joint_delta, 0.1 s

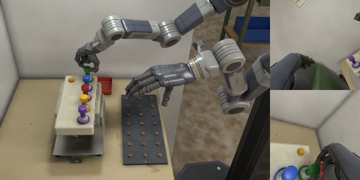R joints 10 52 -42 68 -1 -93 64, 633 -169 989, 0 1 -100, 77 -64 -1, 12, tips 17 28 106, 18 65 108, 6 45 64, -10 42 57, -22 42 52. L joints -55 29 60 136 -9 -84 -22, 466 191 1138, 47 0 -88, -88 -1 -47, 96, tips 15 12 123, 21 -106 124, 4 -106 125, -13 -107 122, -28 -104 102. Torso joints 667. Base. Camera 610 819 1661, -13 -78 -62, -99 14 4

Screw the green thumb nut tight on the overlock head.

R439538524415463431640497t500501500i500499500m500500501r500500500l500499501 L501503498500498499499500 B500500500
